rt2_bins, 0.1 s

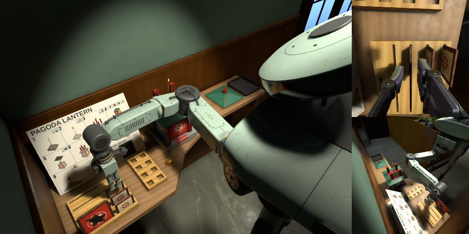R 628 257 106, 0 0 -100, -100 9 0, 24. Base. Camera 56 422 889, 56 -50 -66, -69 -73 -4

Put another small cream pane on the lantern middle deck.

0 128 128 122 128 128 128 204 128 128 128
